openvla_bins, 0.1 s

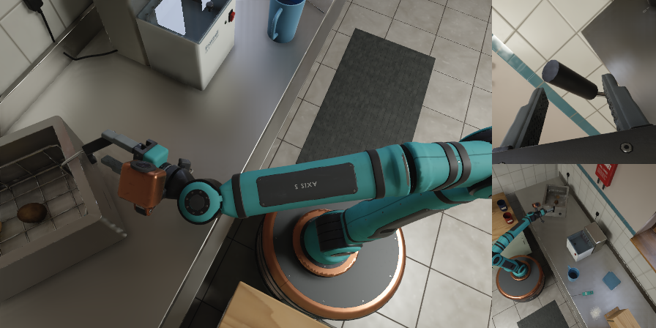R -278 -31 665, -88 -46 14, -28 74 61, 57. Camera 1744, 6 -40 -92

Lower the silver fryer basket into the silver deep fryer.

141 133 121 128 128 128 132
